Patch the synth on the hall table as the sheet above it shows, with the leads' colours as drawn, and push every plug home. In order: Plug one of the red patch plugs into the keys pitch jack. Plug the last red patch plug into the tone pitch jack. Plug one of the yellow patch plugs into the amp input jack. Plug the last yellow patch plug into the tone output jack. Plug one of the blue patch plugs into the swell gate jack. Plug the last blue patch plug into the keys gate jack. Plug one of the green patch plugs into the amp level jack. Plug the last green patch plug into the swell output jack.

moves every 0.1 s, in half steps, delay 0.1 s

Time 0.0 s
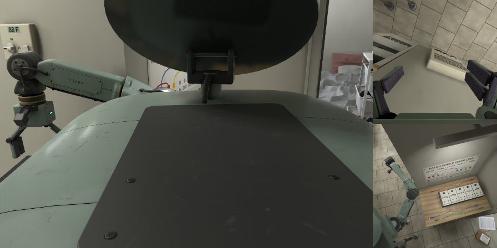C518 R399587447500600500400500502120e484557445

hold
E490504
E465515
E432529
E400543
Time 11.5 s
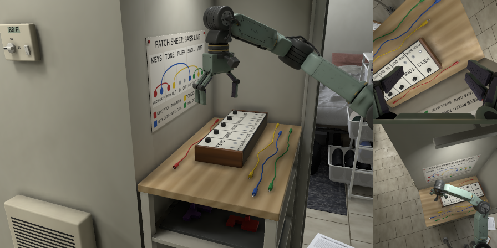C518 R525563491500600500415500447120e598533535

B514467502
B513471502
B512473502
B510476502
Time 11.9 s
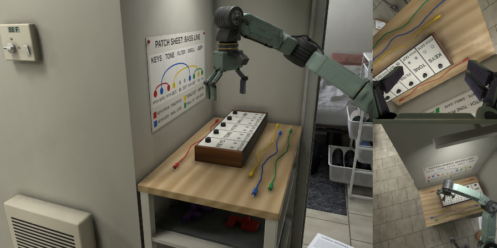C518 R533563503500600500415500447120e606533547

B509478502
B508482502
B506485501
B505488501
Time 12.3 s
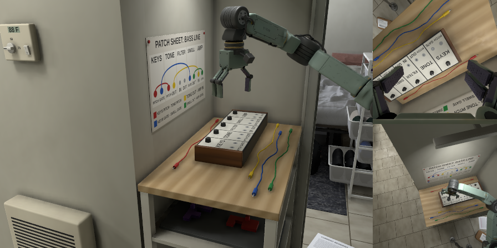C518 R538563509500600500416500446120e611533554

B503492500
B502495500
hold
hold
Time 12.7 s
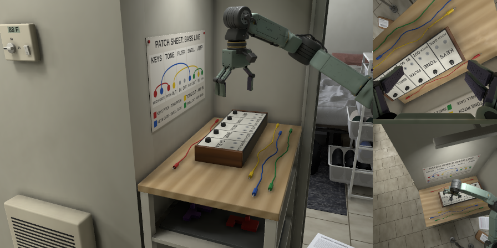C518 R541563513500600500416500446120e613533558

hold
E504499
E520494
E547486
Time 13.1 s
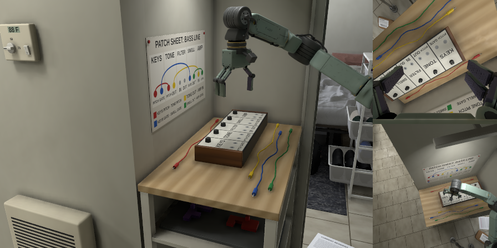C518 R541563513500600500416500446120e613533558

E581477
E613468
E637462
E651458
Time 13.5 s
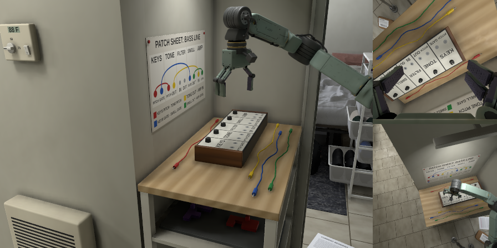C518 R541563513500600500416500446120e613533558

E653457
E645459
E624465
E595473
